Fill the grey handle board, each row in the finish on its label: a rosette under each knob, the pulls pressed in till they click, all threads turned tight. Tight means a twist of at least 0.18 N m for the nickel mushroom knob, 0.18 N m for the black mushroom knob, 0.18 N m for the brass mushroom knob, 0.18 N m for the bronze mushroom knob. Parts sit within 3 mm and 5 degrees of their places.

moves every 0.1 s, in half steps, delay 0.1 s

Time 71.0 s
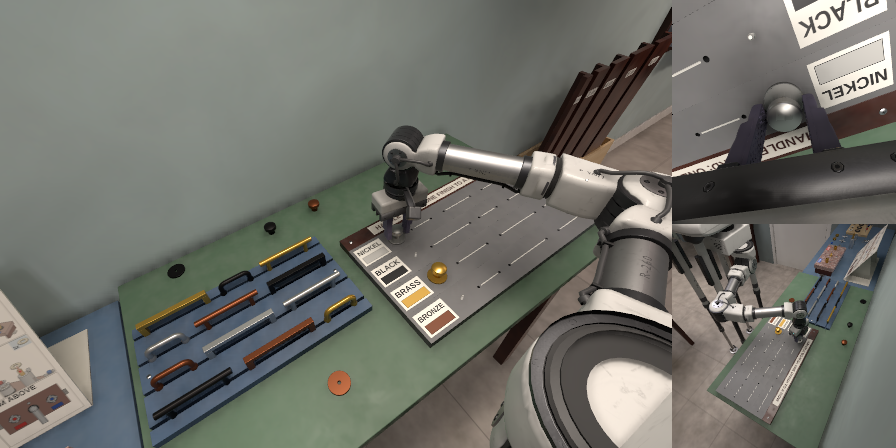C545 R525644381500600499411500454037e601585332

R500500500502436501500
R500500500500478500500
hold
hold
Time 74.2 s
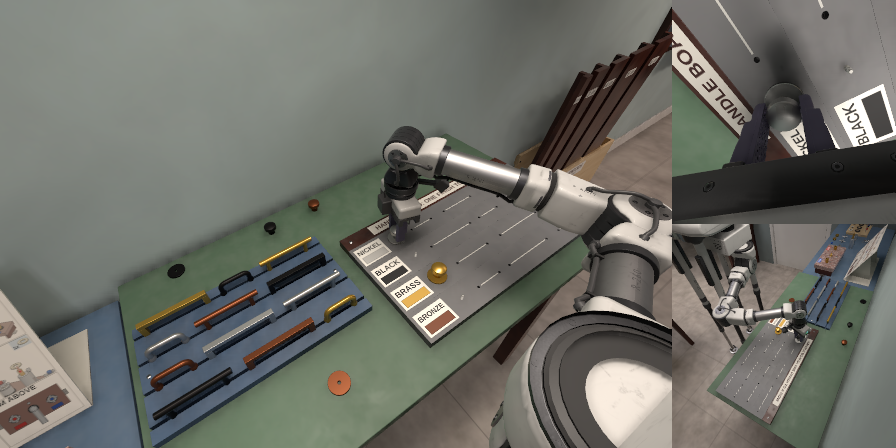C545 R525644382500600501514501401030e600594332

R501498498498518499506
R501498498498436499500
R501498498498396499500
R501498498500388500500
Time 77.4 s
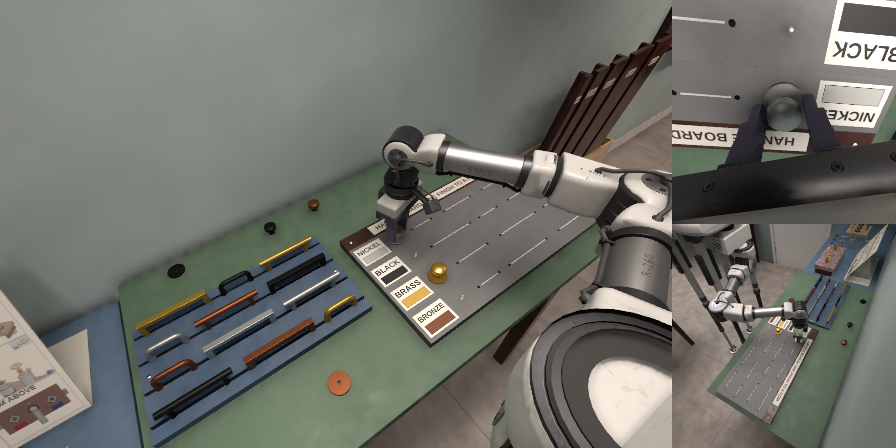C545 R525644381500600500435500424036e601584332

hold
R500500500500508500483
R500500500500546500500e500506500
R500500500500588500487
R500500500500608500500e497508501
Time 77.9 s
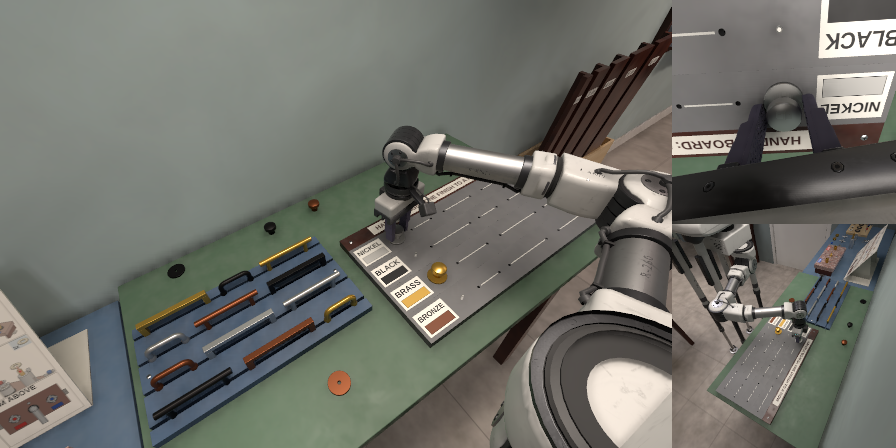C545 R525644381500600500420500441036e601585332

R500498500500610500500
R500498500500612500500
R502498501498612499500
R502498501498612499500e500510500
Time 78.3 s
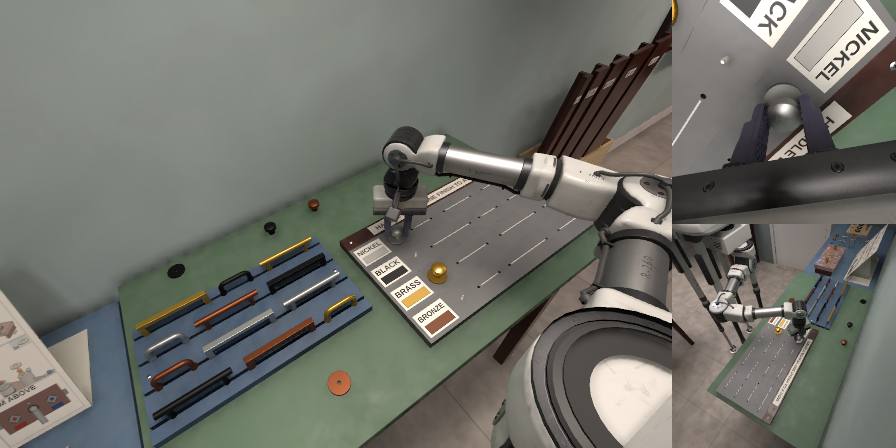C545 R525644381500600500402500519030e601586332

R502498501500612500500
R502498501501612498500
R503498499498606499500
R503498499498580499500
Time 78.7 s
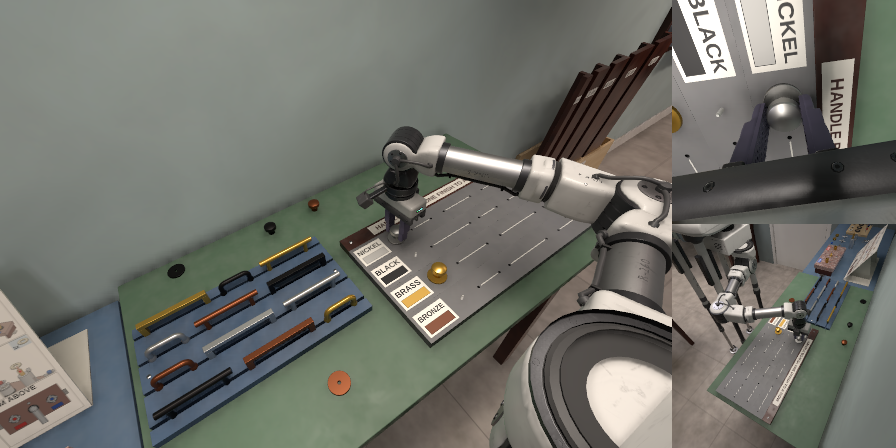C545 R525644381500600500448500585030e601587332

R503498499498552499500
R503498499499540497500
R503498499498538499500
R503498499498536499500
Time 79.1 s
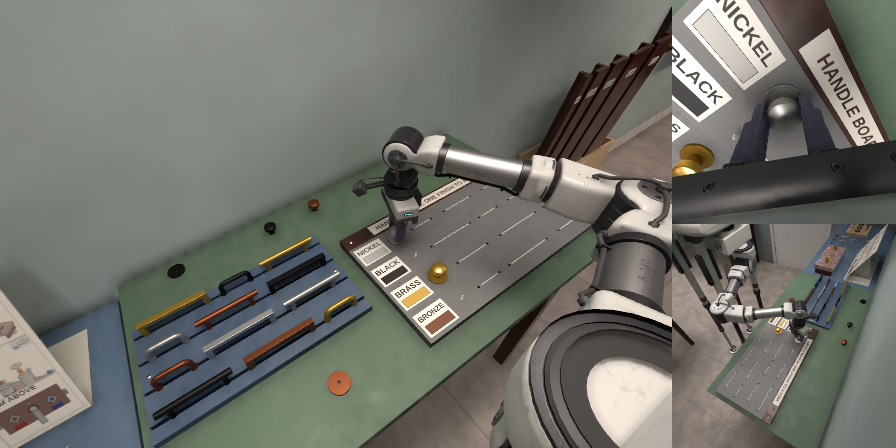C545 R525644382500600501486499599030e601587332

R503498499498542499500e500506500
R503498499498568499500
R504498497498594499500
R504498497498608499500
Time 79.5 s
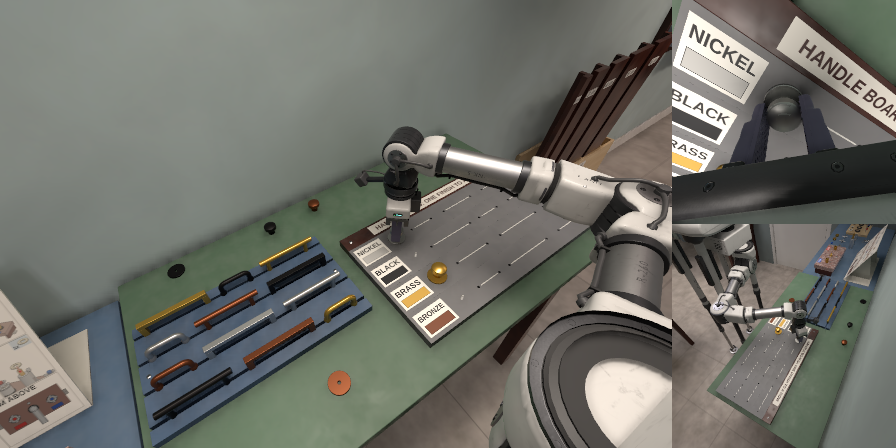C545 R525644382500600501529499596030e601588332

R504498497496612500500e497510501
R504498497496612500500
R504498497497612501500
R504498497498612499500e501510498
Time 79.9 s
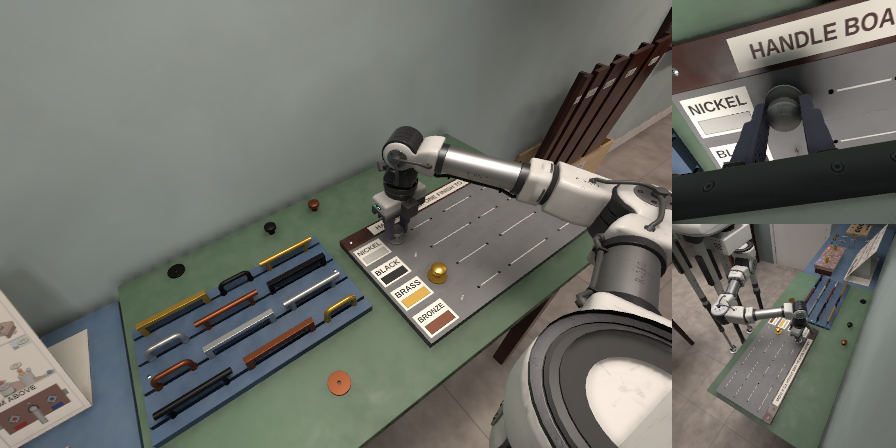C545 R525644382500600500590499543030e601590332

R502498496498610499500
R502498496497610501500
R502498496497612501500
R502498496498612499500e497510501
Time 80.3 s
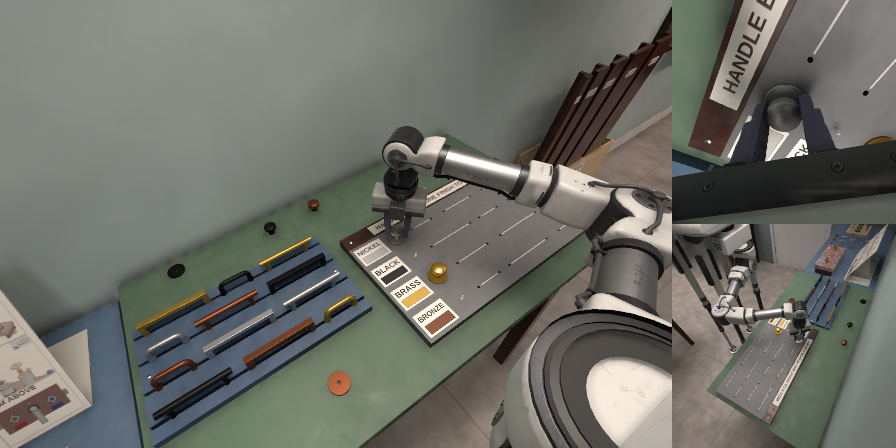C545 R525644382500600500593500462030e600591332

R502498496498612499500
R501498498498612499500
R501498498498612499500e498514499
R501498498498610499500
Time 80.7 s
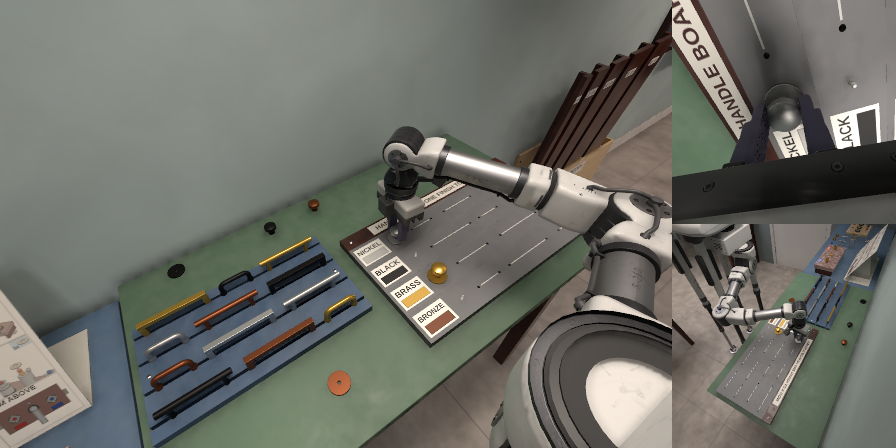C545 R525644382500600501534500406030e600593332

R501498498498596499510
R501496498497520501506
R500496500499436502500
R500498500500396500500
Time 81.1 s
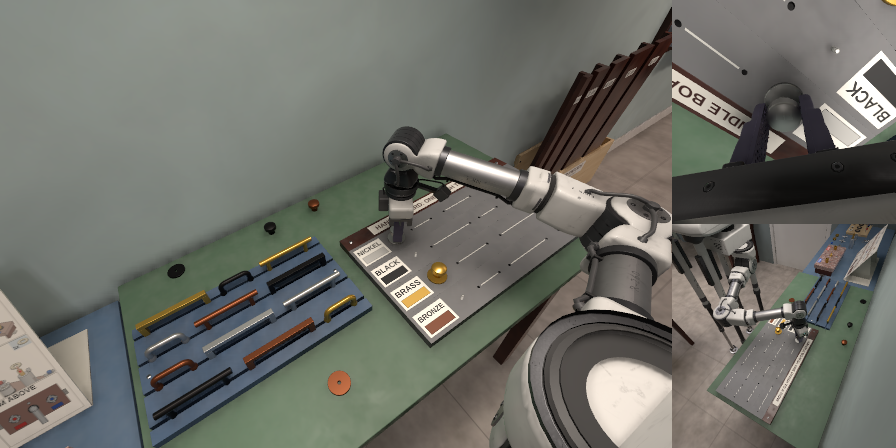C545 R525644381500600500498500400030e600595331

R501498498500388500500
R500500500500388500500e499492502
R500500500500388500500
R498500499500388500500
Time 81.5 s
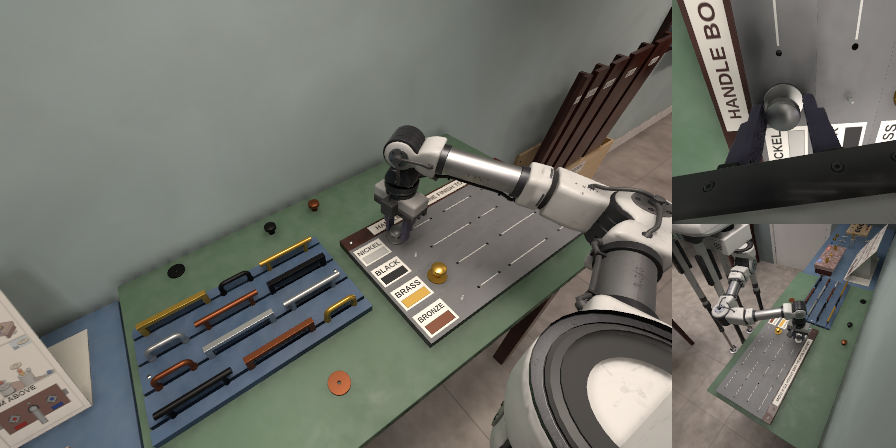C545 R525644382500600500572500431036e601593332

R500500500500388500500
R500500500502390501500
R500500500502390501500e504498497
R500500500500388500500
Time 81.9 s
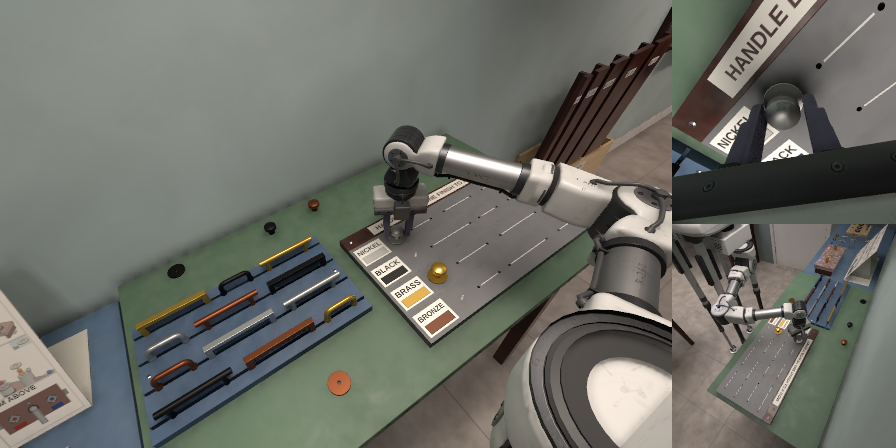C545 R525644381500600500600500507036e601590332

R500500500500388500500
R500500500502388501500
R500500500502390501500
R500500500500390500500
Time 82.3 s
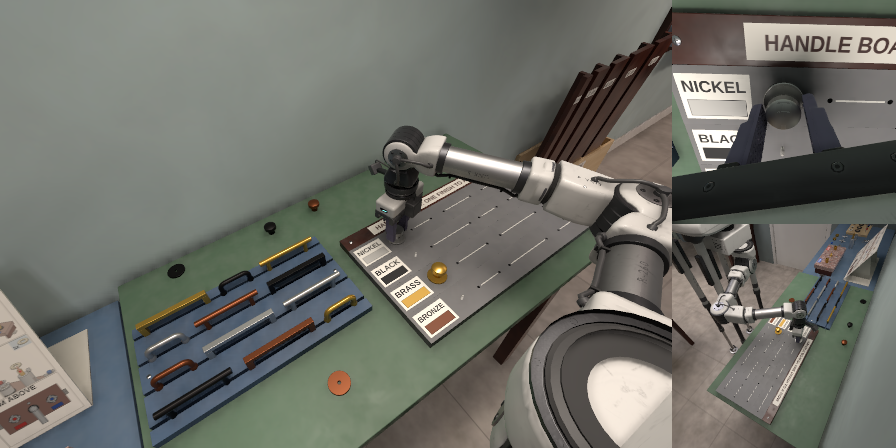C545 R525644381500600500561500579036e601589332

R500500500500388500500e500500500
R500500500500388500500
R500500500500388500500
R500500500500388500500
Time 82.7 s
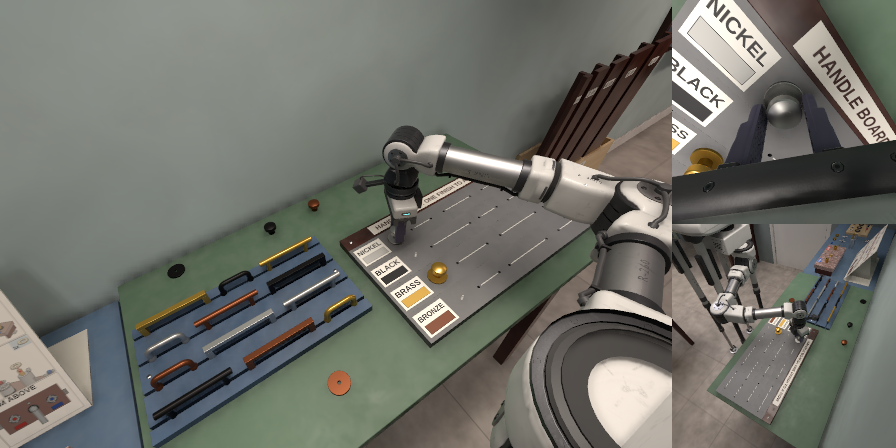C545 R525644381501600500483500599036e601588332

R500500500502390501500
R500500500502390501500
R500500500500388500500e500502500
R500500500500388500500
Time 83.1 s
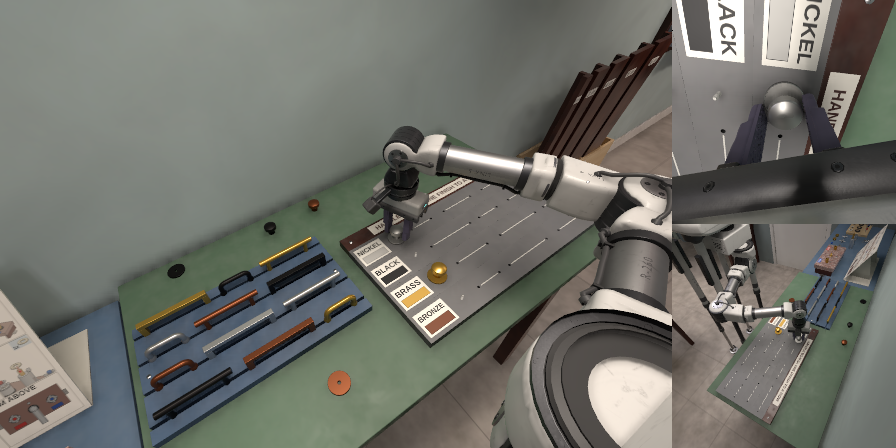C545 R525644381500600500416500554036e601586332

R500500500500388500500
R500500500500388500500
R500500500500390500500
R500500500500390500500
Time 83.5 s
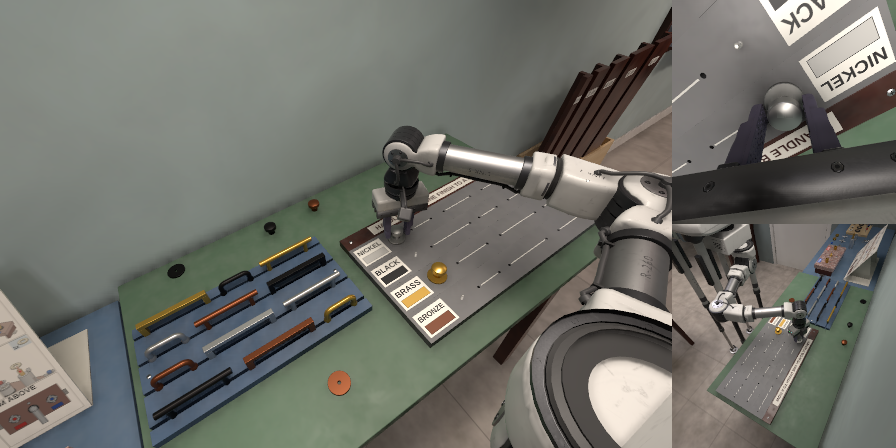C545 R525644381500600500404500473036e601585332

R500500500500396500500e500504500
R500500500500434500500
hold
hold
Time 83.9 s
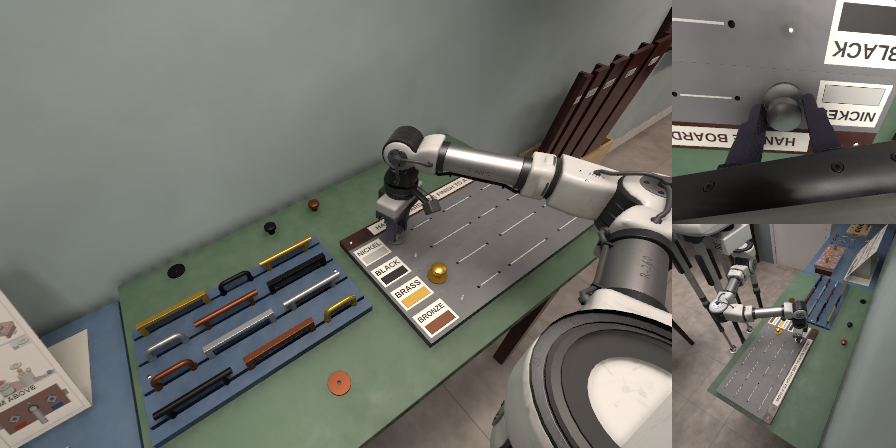C545 R525644381501600500436500424036e601585332

R500500500500500500500
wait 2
R500500500500546500483
R500500500500594500487
R500500500500610500500
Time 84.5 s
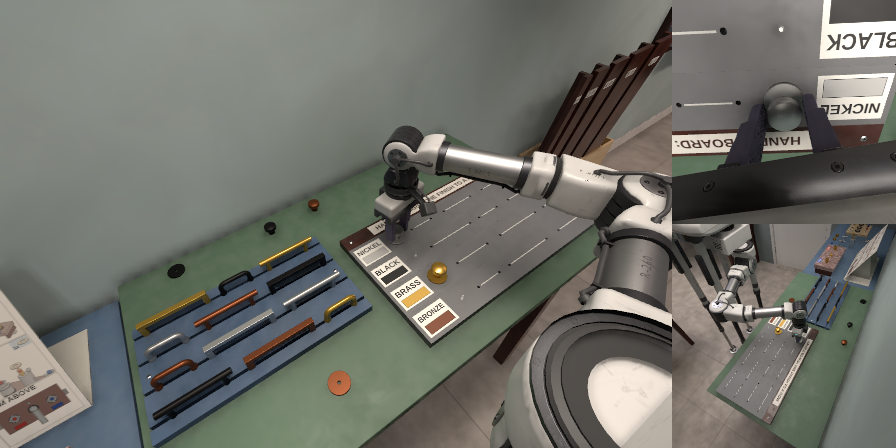C545 R525644381501600500420500440036e601585332

R500500500500610500500
R500500500500612500500
R500500500500612500500e500506500
R502500501498612499500
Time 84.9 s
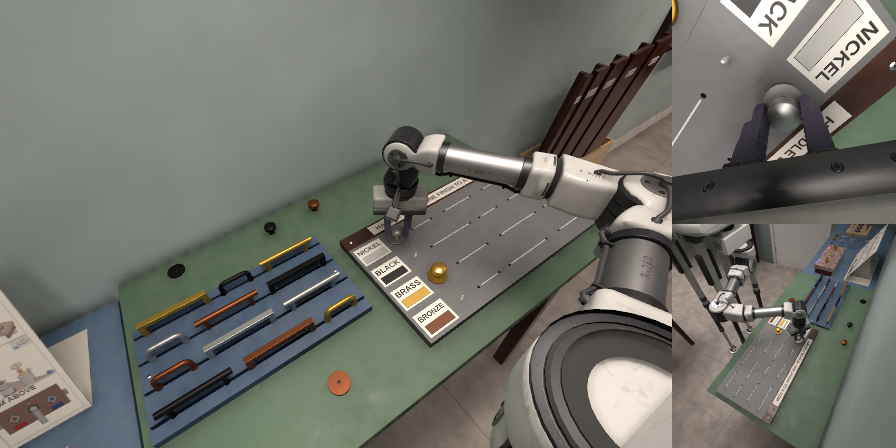C545 R525644381500600500402500519030e601585332

R502500501498612499500e500508500
R502500501498612499500
R503500499498612499500
R503498499498612499500e497508501
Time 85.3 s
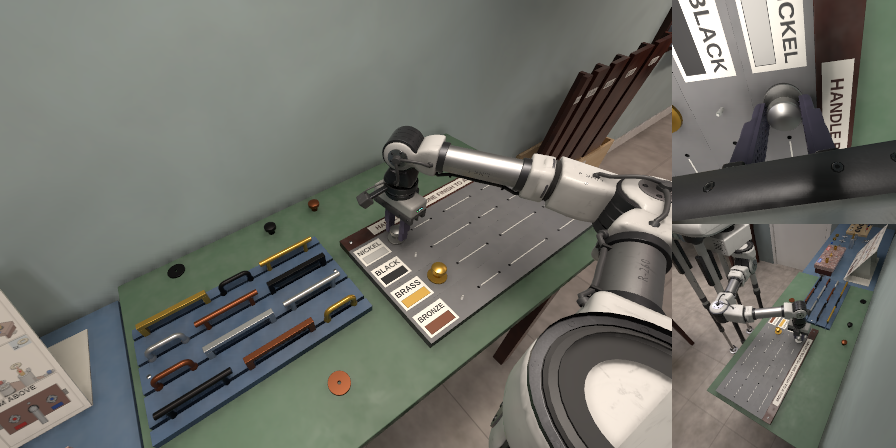C545 R525644381500600500448500586030e601587332

R503498499498612499500
R503498499498612499500
R503498499498612499500
R504498497496610498500e500508500
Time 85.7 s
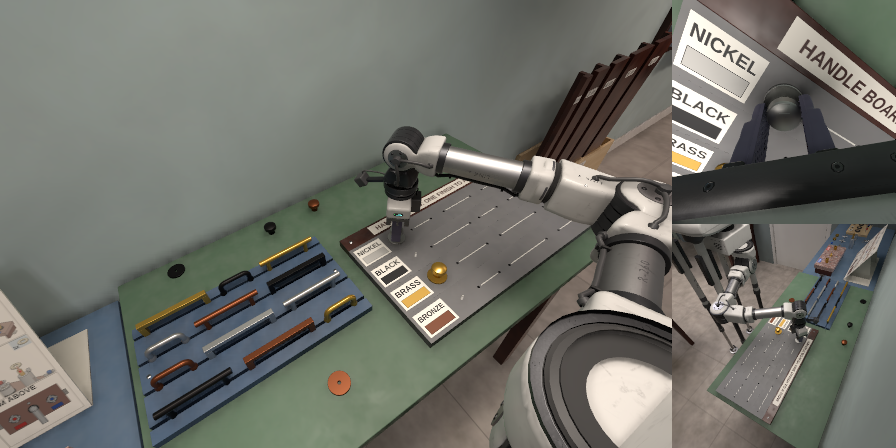C545 R525644382500600501529499596030e601588332

R504498497496610498500
R504498497497612501500
R504498497497612501500
R504498497497612501500e498514499
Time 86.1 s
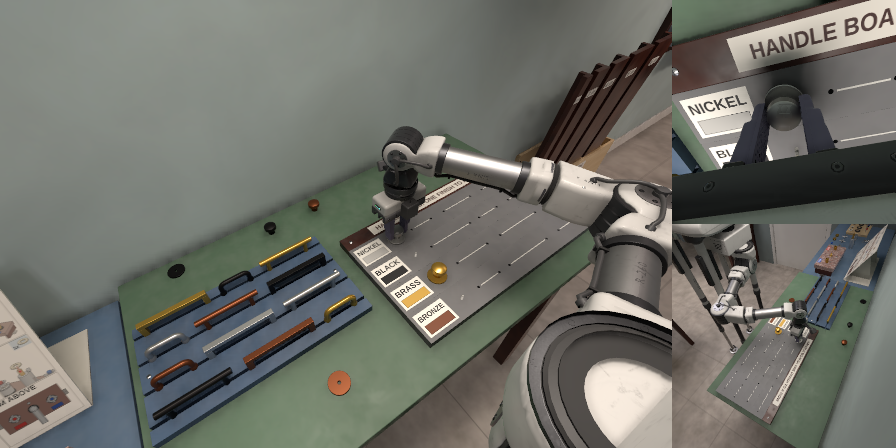C545 R525644382500600501590499543030e601589332

R502498496497612501500
R502498496497612501500
R502498496497612501500
R502498496497612501500
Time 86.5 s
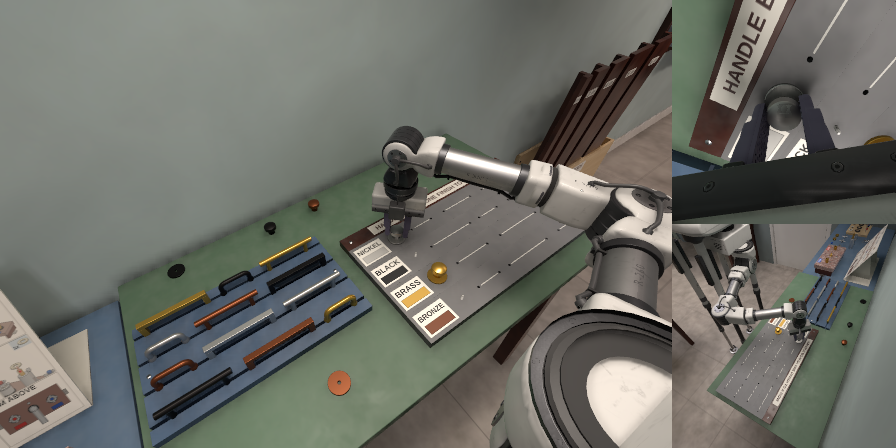C545 R525644382500600500592500462030e600591332

R502498496498610499500e498516499
R501498498498610499500
R501498498498612499500
R501498498498612499500
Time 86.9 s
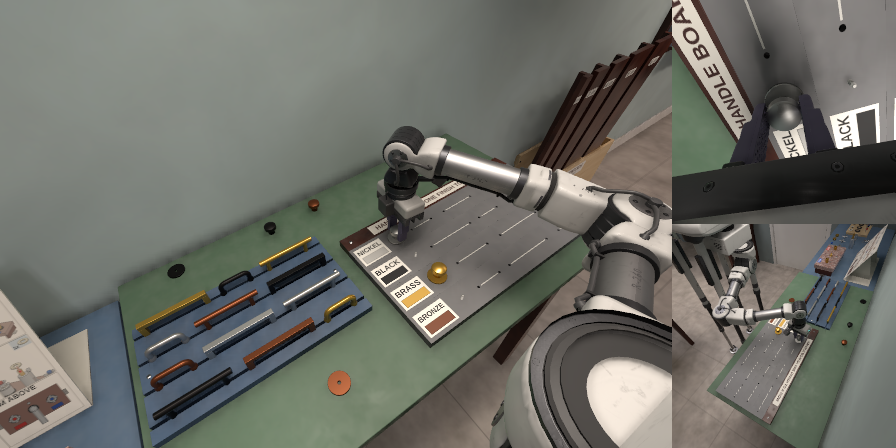C545 R525644382500600500534500406030e600594332

R501498498498596499510
R501498498498518499506
R501498498500436500500
R500498500500396500500
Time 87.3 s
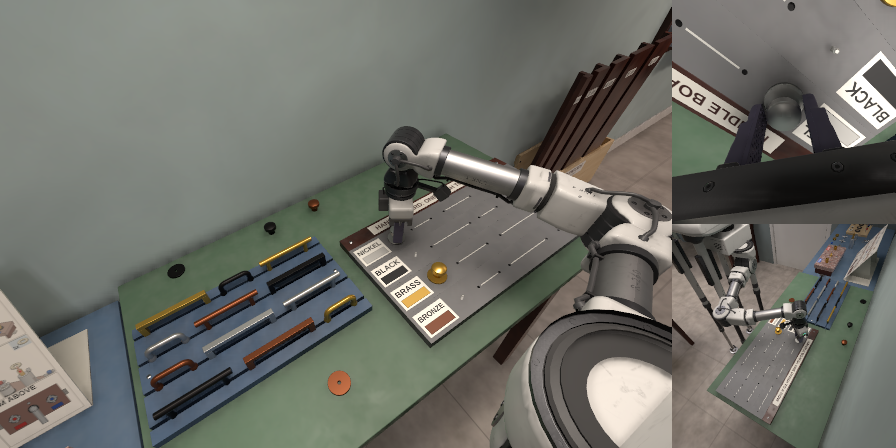C545 R525644381501600500498500400040e600595332

R500500500500388500500e499494502
R500500500500388500500
R500500500500390500500
R500500500500390500500
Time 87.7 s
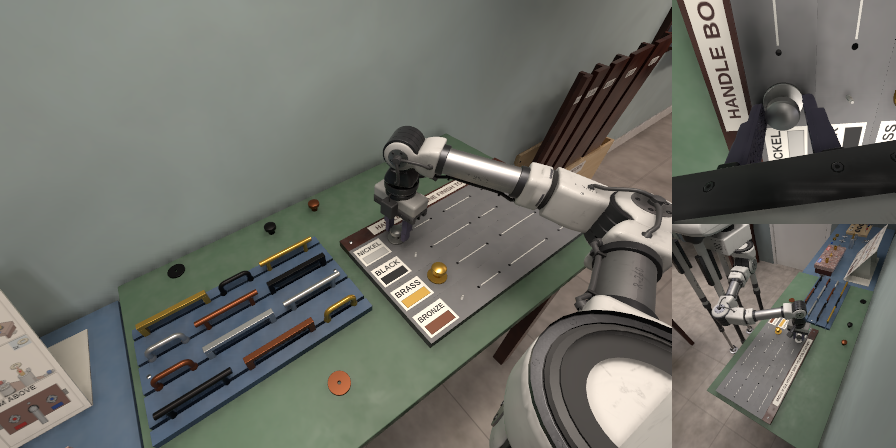C545 R525644381500600500572500431036e601593332

R498500499500388500500
R500500500500388500500
R500500500500388500500e500500500
R500500500502388501500
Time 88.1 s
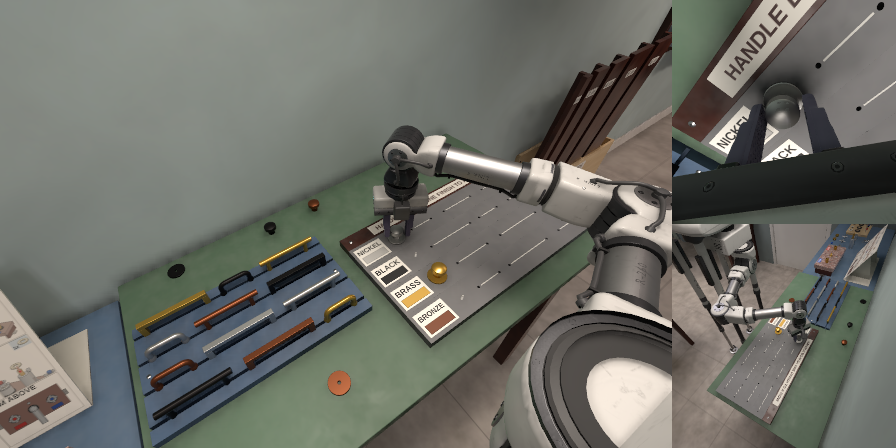C545 R525644381501600500600499507036e601590332

R500500500502388501500
R500500500500388500500
R500500500500388500500
R500500500500388500500
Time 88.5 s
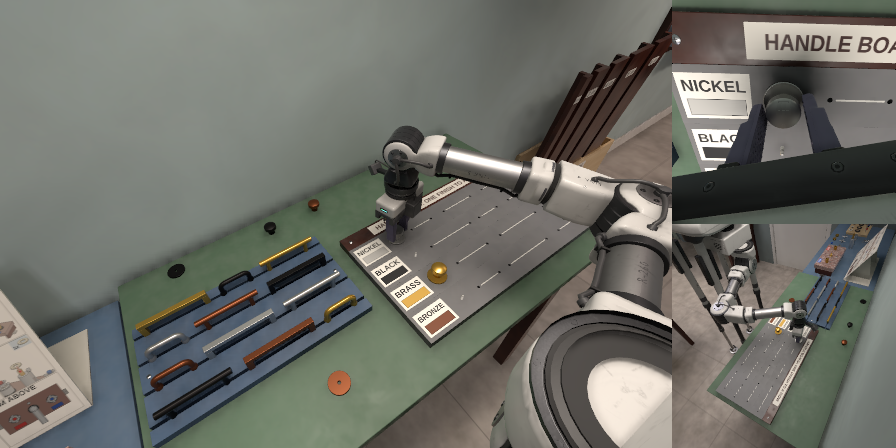C545 R525644381501600500561500579036e601589332

R500500500500390500500
R500500500500390500500e500502500
R500500500500388500500
R500500500499388502500
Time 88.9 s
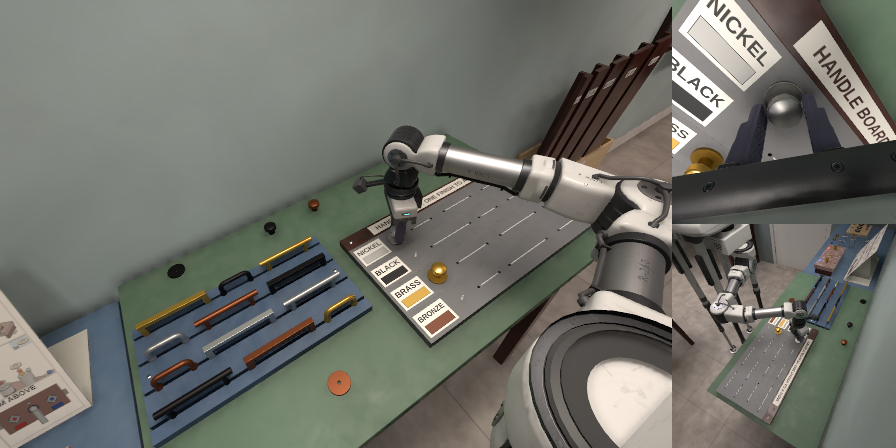C545 R525644381501600500483500599036e601587332

R500500500499388502500
R500500500502388501500
R500500500502388501500
R500500500500388500500
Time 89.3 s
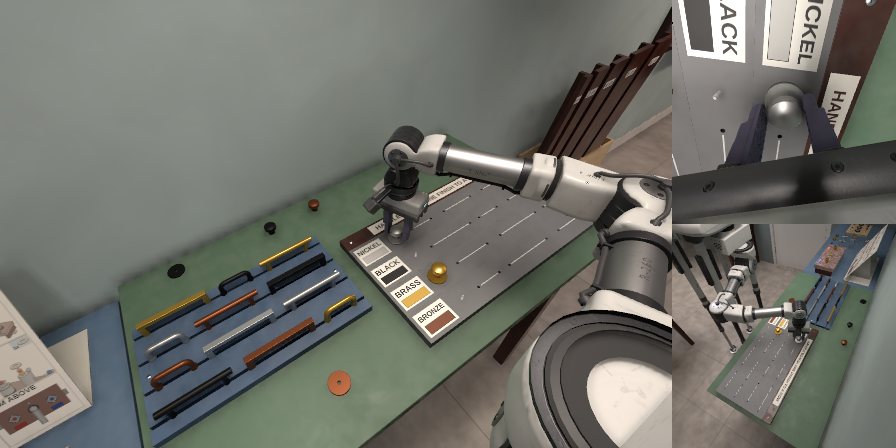C545 R525644381500600500415500553036e601586332

R500500500500390500500
R500500500500390500500e500504500
R500500500502404501483
R497500501500480500500
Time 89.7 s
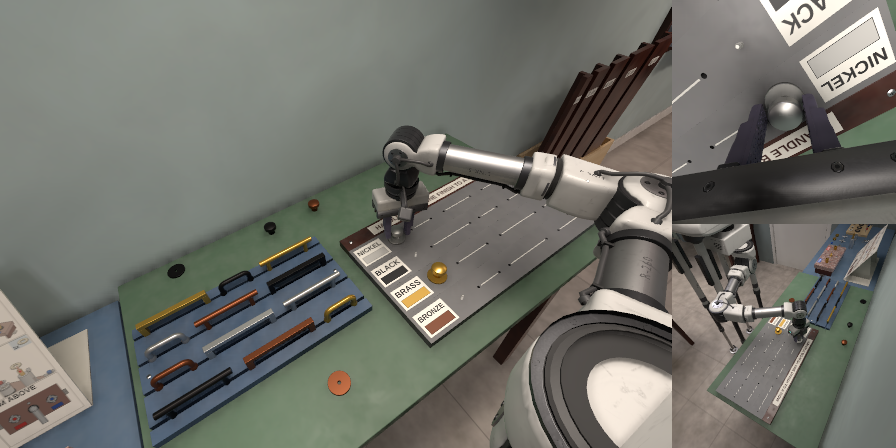C545 R525644381500600500403500474036e601585332

R500500500500564500487
R500500500500604500500
R500500500498612499500
R500500500498612499500
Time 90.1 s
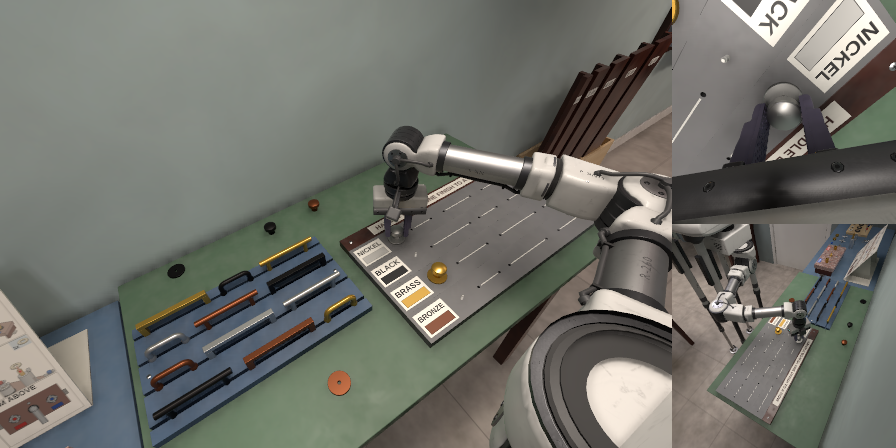C545 R525644381500600500402500518030e601586332

R502500501498612499500e500506500
R503500499498612499500
R503500499498612499500e497510501
R503500499499612497500
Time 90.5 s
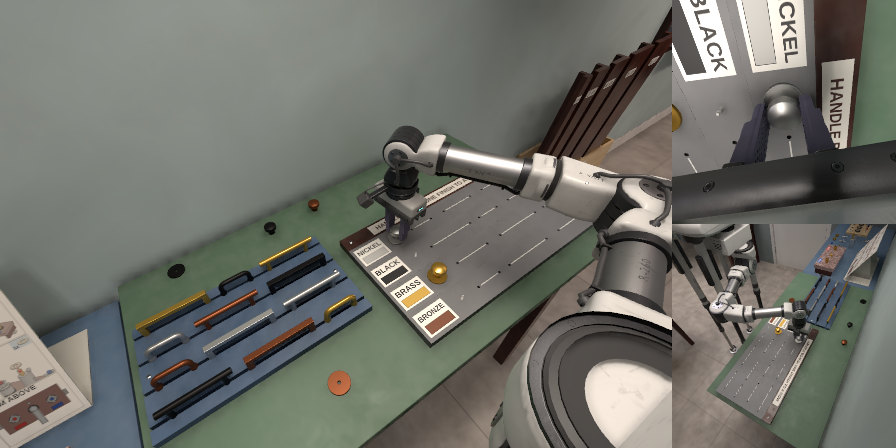C545 R525644381500600500448500585030e601586332

R503500499498612499500
R503500499498612499500
R503500499498612499500e500508500
R503500499496612498500
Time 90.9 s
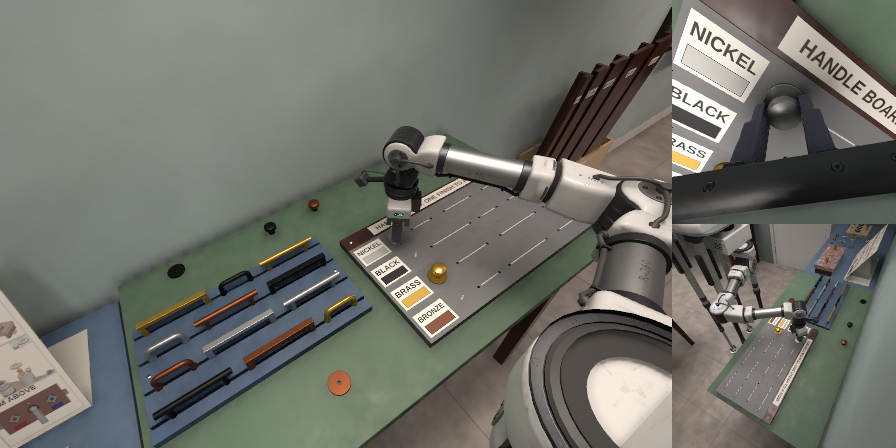C545 R525644382500600501528499596030e601587332

R503500499496612498500
R504500497497612501500e501506498
R504500497497612501500
R504498497497612501500e498514499
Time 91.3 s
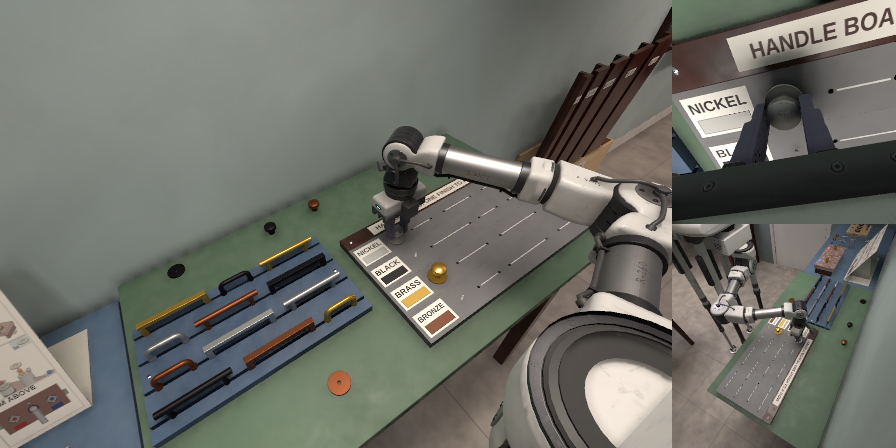C545 R525644382500600501590499543030e601589332

R502498496497612501500
R501498498498612499500
R501498498498610499500
R501498498498610499500
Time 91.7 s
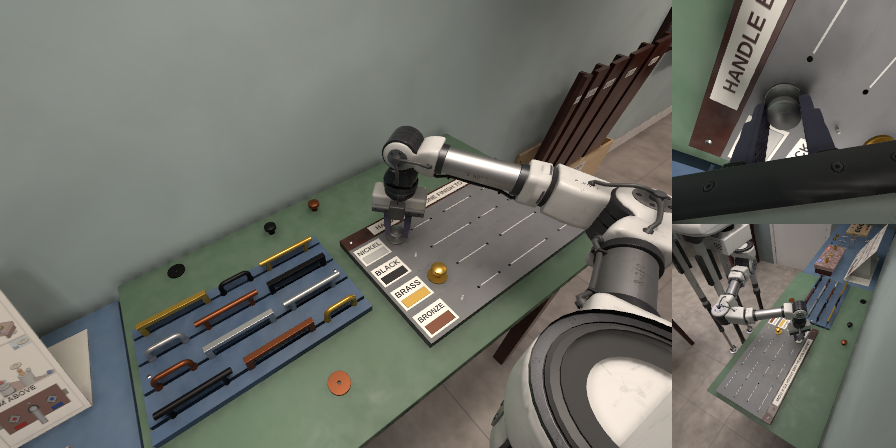C545 R525644382500600500592500462030e600591332

R501498498498612499500e501512498
R501498498498612499500
R501498498498612499500
R501498498500614500500e498514499
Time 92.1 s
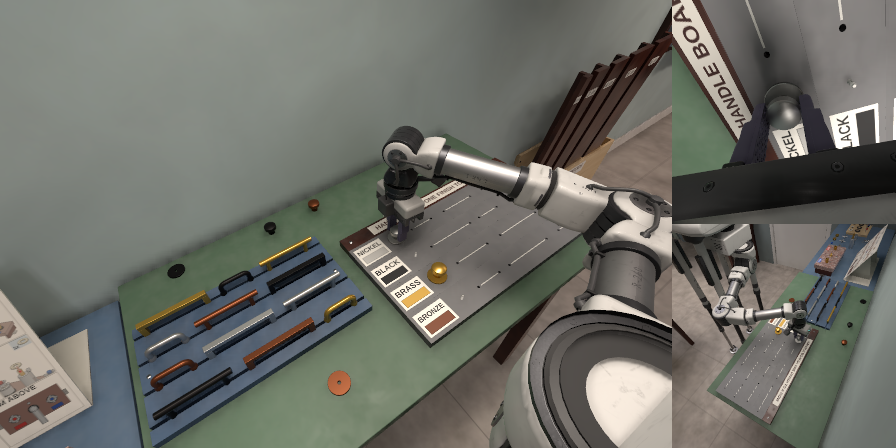C545 R525644381501600500535500406031e600593332

R503498499500608500500
R503500499498568499500
R501500498498526499500
hold
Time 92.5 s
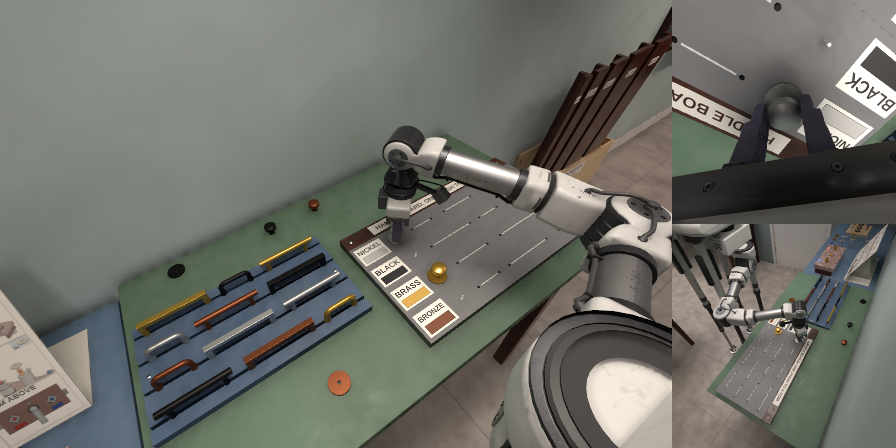C545 R525644381501600500476500403031e600595332

hold
R500500500499502502512
hold
R500500500500502500500
hold
